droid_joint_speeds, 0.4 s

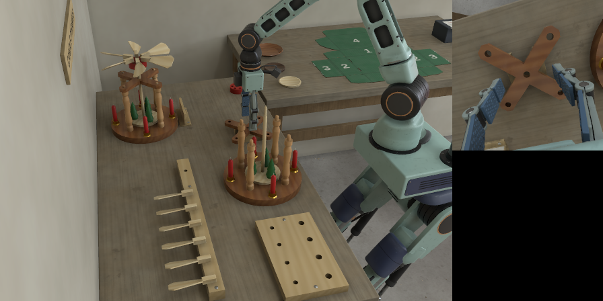R joints 49 25 12 109 -7 47 -31, 386 -289 73, 0 0 -100, 5 100 0, 82. Torso joints 297. Base. Camera 823 1000 900, -22 -79 -58, -96 27 -1

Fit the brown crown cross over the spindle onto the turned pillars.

[-0.02, 0.12, -0.03, 0.03, -0.03, -0.15, 0.02, 0.41, 0.000, 0.000, 0.000, 0.000]
